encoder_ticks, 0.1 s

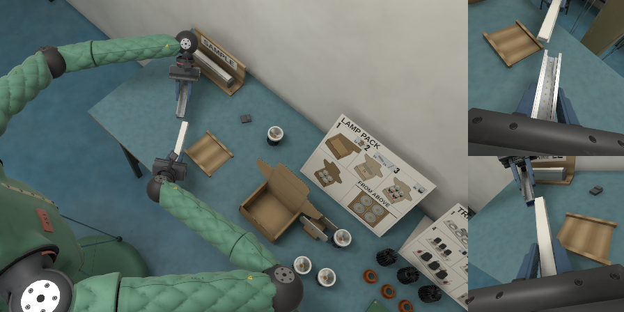R joints 82 38 -118 133 0 -57 -89, 592 23 111, 64 53 -56, 64 -77 1, 25. L joints 49 39 -51 85 -76 102 -94, 754 203 104, -51 -51 -69, -70 71 -1, 32. Torso joints 739. Base. Camera 329 -516 1470, 29 28 -92, 77 -63 5
2984,2482,701,3563,2048,1404,1031,25,2607,2489,1469,3018,1186,3213,982,32,739,0,0,2048

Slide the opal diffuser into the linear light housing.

3000,2483,692,3564,2052,1457,1007,1,2608,2489,1469,3018,1185,3213,982,0,739,0,0,2048
